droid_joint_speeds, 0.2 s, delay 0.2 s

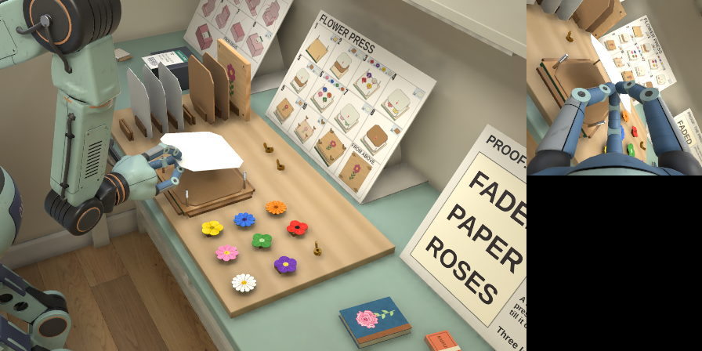R joints 45 51 136 102 89 -126, 383 -86 921, 83 54 -15, 54 -73 41, 0, tips 0 -6 146, 8 5 146, -6 4 146. Torso joints 283. Base. Camera 161 -1090 1632, 31 75 -59, 93 -36 3

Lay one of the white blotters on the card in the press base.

[0.00, 0.00, 0.00, 0.00, 0.00, 0.00, 1.00, 0.000, 0.000, 0.000, 0.000, 0.000, 0.000, 0.000, 0.000, 0.000, 0.000, 0.000, 0.000, 0.00]
